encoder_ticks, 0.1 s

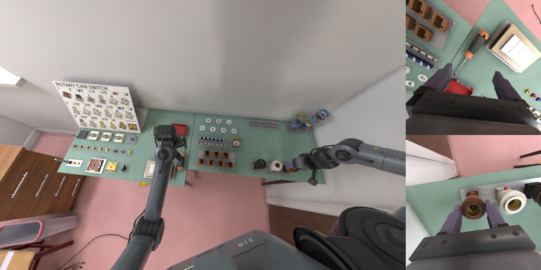R joints 53 105 -104 119 -40 -14 120, 168 -522 83, 0 0 -100, 40 92 0, 54. L joints 15 -4 -29 96 11 -111 19, 461 45 126, 0 0 -100, 0 100 0, 94. Torso joints 592. Base. Camera 215 -19 821, 37 -13 -92, -33 -94 0
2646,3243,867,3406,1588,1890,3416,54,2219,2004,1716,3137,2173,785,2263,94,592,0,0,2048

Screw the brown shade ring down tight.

2687,3243,835,3403,1576,1887,3719,44,2218,2004,1716,3138,2173,785,2263,94,592,0,0,2048
